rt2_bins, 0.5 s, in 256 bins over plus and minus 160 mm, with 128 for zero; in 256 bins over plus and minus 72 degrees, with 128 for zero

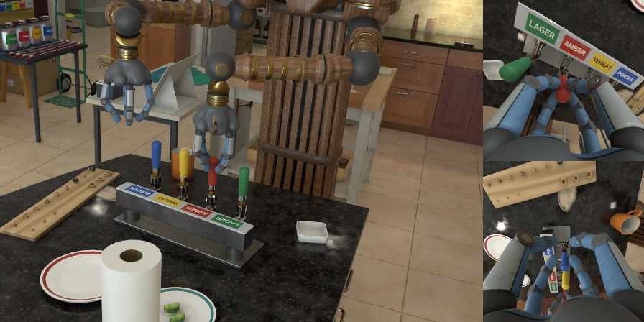R 778 -277 300, 0 0 -100, -63 77 0, 41, tips 0 -31 179, 30 0 179, 0 30 179, -30 0 179. L 798 28 229, 0 0 -100, 93 -37 0, 25, tips 0 21 179, 23 0 180, 0 -23 179, -22 -1 179. Base. Camera 2074 653 860, -85 -36 -40, -42 90 8

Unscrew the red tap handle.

0 128 128 128 128 128 128 200 128 128 128 128 128 128 128 128 128 128 128 128 128 128 128 128 128 219 245 128 120 124 117 128 122 127 140 122 139 128 122 128 128 128
